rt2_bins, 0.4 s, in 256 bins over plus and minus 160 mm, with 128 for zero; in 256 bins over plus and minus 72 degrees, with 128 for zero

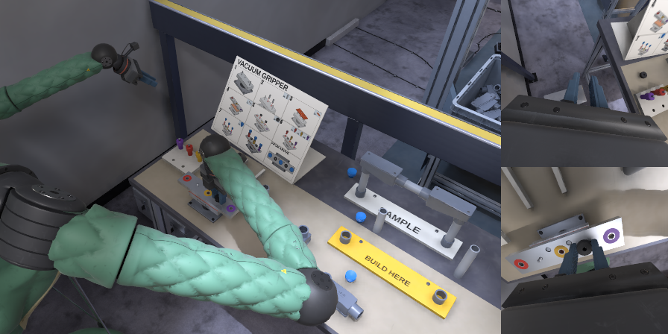R 585 -271 83, 0 0 -100, -30 -95 0, 26. L 897 221 158, 55 -45 -70, -62 -78 1, 19. Camera -143 -794 1153, 60 34 -72, 49 -87 0

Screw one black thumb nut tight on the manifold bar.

0 128 128 128 128 128 45 255 128 128 128 128 128 128 210
